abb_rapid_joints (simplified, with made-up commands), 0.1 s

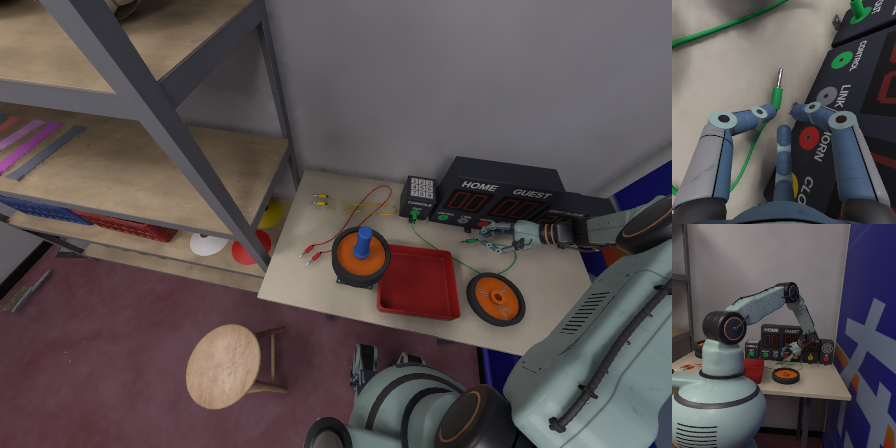R joints 37 57 78 50 66 -80, 499 -212 816, 22 63 -75, 95 5 32, 21, tips 0 -19 145, 16 9 145, -15 9 145. Torso joints 272. Base. Camera 40 223 1506, 51 10 -86, 20 -98 0
MoveAbsJ [37.5,57.0,77.9,49.7,65.5,-79.7], v10, fine, tool0;
g_MoveTo 20.7;
Set_thumb [0.0,-19.2,145.4];
Set_index [16.0,9.0,144.6];
Set_middle [-15.2,8.8,144.9];
Set_torso [271.8];
Set_base [0.0,0.0,0.0];

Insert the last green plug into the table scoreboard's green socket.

MoveAbsJ [36.2,59.6,71.9,44.6,70.7,-81.0], v300, fine, tool0;
g_MoveTo 21.8;
Set_thumb [0.0,-21.2,146.4];
Set_index [19.0,11.0,146.6];
Set_middle [-18.2,10.8,146.9];
Set_base [0.2,0.0,0.0];
